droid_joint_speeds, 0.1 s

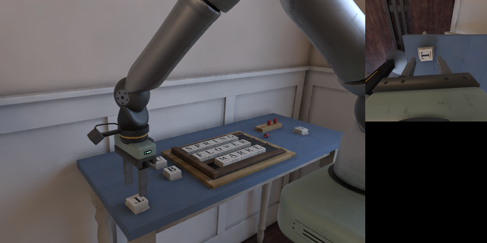R joints -66 41 -21 102 22 40 -63, 378 401 861, 0 0 -100, 100 9 0, 54. Torso joints 521. Base. Camera -154 639 1212, 78 -55 -31, -57 -82 1

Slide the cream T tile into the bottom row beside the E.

[0.04, 0.10, 0.06, 0.00, 0.03, -0.11, -0.02, 0.51, 0.000, 0.000, 0.000, 0.00]
